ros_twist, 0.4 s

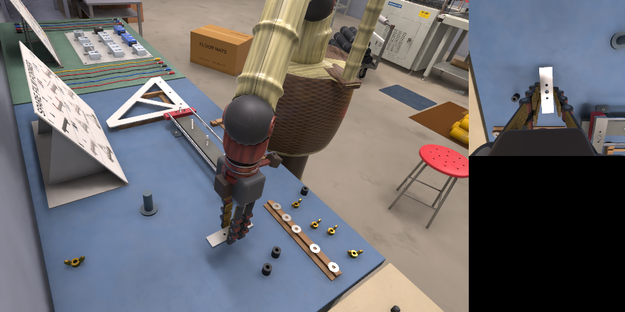R 498 521 74, 0 1 -100, 22 -97 -1, 27. Base. Camera 702 879 605, -36 -69 -63, -92 38 11

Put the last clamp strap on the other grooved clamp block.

twist: {linear: {x: -0.007, y: -0.230, z: 0.101}, angular: {x: -0.01, y: 0.00, z: 0.00}}
gripper: {position: 0.018}
cmd_vel: {linear: {x: 0.000, y: 0.000}, angular: {z: 0.000}}
